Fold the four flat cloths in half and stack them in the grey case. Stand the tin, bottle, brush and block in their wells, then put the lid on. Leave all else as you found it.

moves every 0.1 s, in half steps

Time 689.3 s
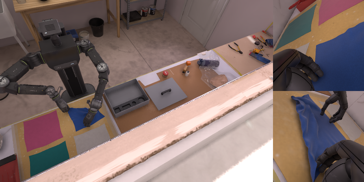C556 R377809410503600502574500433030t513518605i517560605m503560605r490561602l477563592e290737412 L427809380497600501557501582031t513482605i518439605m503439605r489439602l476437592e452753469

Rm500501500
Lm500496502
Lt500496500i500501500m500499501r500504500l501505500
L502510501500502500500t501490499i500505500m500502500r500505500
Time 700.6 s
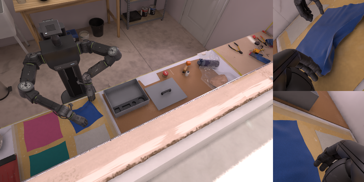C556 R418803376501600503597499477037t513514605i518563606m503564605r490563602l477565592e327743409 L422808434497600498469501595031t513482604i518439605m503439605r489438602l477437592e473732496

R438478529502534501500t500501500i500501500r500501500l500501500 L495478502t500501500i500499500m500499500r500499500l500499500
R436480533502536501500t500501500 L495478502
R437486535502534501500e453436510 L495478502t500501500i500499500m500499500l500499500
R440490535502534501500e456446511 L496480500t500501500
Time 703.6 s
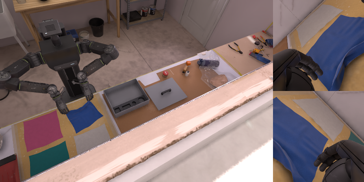C556 R383797400503600503556501417036t513515605i518564605m503563606r490564602l477566592e298724413 L419796428497600498455500589036t513485604i518437605m503436605r489436602l477435592e468725492

R507500495500496500500 L503500495t500499500
R513500487500492500500 L505500489500498500500i500501500m500501500
R519498480500488500500 L508498484m500502500r500501500l500501500
R526498475500484500500 L509498478t500494499i500503500
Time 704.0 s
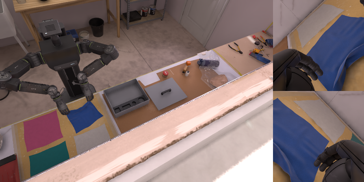C556 R385798398503600503559501419036t513515605i518564605m503563605r490564602l477566592e299724412 L420796427497600499454500589034t513484604i518437605m503437605r489436602l477435592e468725491

R531498471500482500500 L511498474t500499500i500501500m500502500r500502500l500502500
R536500469498480499500e527500496 L510500471498498499500t500495500i500502500
R538500465498478499500 L511500470t501489498i500506499m500504499r500502500l500502500
R540500466498476499500 L510500471t500498500i500501500m500501500
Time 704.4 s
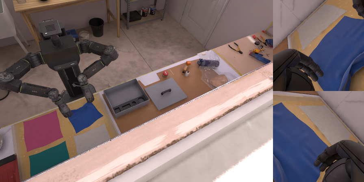C556 R390798393502600503568501427036t513515605i518564605m503563605r490564602l477566592e303725412 L422796422497600498454500589025t513477604i518441605m503440605r489438602l477437592e467726490

R539500468498476499500 L512500472t500494499i500504500m500503500r500502500l500502500
R540500471498476499500 L511500474t499506502i500498501m500500501
R541500472499476497500 L508502475t500504501m500499500
R540500473499474497500 L507502477500498500500t500505501i500499500m500499500r500501500
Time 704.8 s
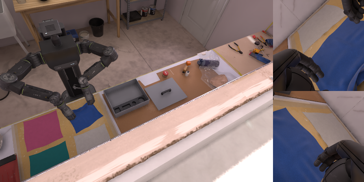C556 R397798387501600503578501437036t513515605i518564605m503563606r490564602l477566592e309726411 L424797417497600498453500589025t513478605i518441605m503441605r489440602l477439592e466727488

R539502475498474499500 L506504479m500501500e491502487
R539502475498474499500 L506508479m500501500e491504487
R541504476498474499500 L506514479e490508484
R546510476499472497500 L505522480
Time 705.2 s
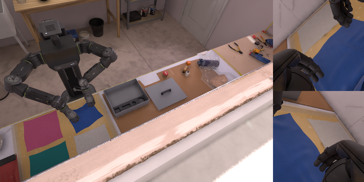C556 R404799383501600503586501449036t513515605i518564605m503563606r490564602l477566592e314730410 L425798413497600499453500588026t513480605i518442605m503441605r489441602l477439592e465728486

R549514478499470497500 L504528484
R548522481499470497500 L501530489
R542526483499472497500 L500530496
R532530489499478497500 L500530500
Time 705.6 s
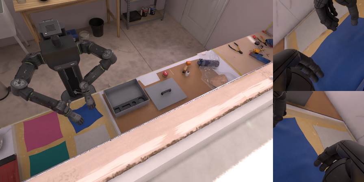C556 R412802379501600504593500464036t513515605i518564605m503563606r490564602l477566592e321738408 L425803411497600499453500588026t513480605i518442605m503441605r489441602l477439592e464731484

R521532495498486499500 L499528502
R510532498 L499526502
R503532499 L498522504
R499528502 L499518502
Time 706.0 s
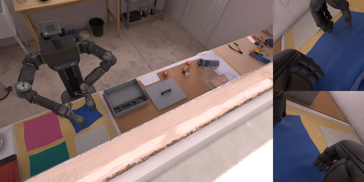C556 R415807378501600503595500470036t513515605i518564605m503563605r490564602l477566592e324744408 L425807411497600499453500588026t513480605i518442605m503441605r489441602l477439592e464734483

R499522502e508508502 L499512502
L499508502
hold
Rm501500500
